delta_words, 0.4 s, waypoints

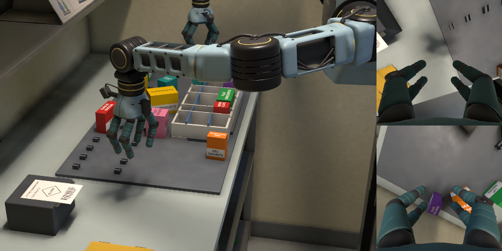R 44 696 2018, 1 100 -1, -92 0 -39, 48, tips 19 -33 131, 19 32 131, -19 32 131, -19 -32 131. L -123 675 1253, 0 100 0, 60 0 80, 49, tips 19 32 131, 19 -32 131, -19 -32 131, -19 32 131. Base. Camera 810, 0 45 89, 100 0 0

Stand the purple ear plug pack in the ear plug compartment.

R left 11 away 56 tipaway 1 cw 23 open 1t500500500i500500500m500500500r500500500 L right 0t500500500i500500500m500500500r500500500 B500500500
